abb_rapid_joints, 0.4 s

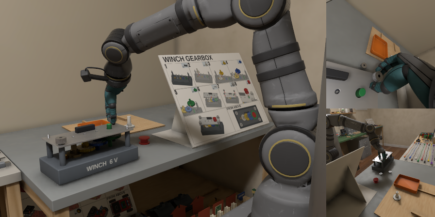R joints -17 8 3 101 -34 50 65, 509 96 101, -2 1 -100, 89 -46 -2, 27, tips 13 19 105, 20 59 105, 5 59 106. Torso joints 387. Base. Camera -160 508 290, 73 -65 -20, -67 -75 -1
MoveAbsJ [-17.2,8.4,3.2,100.9,-34.4,50.3,65.4], vmax, fine, tool0;
g_MoveTo 27.1;
Set_thumb [12.9,19.3,104.5];
Set_index [20.1,58.8,105.3];
Set_middle [5.3,59.4,105.7];
Set_torso [387.3];
Set_base [0.0,0.0,0.0];

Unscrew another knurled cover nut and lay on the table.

MoveAbsJ [-25.3,27.0,-0.3,75.7,-35.7,87.2,107.7], vmax, fine, tool0;
g_MoveTo 14.0;
Set_thumb [12.9,25.3,104.5];
Set_index [20.1,51.6,105.3];
Set_middle [5.3,50.7,104.8];
Set_base [-0.1,0.1,0.0];
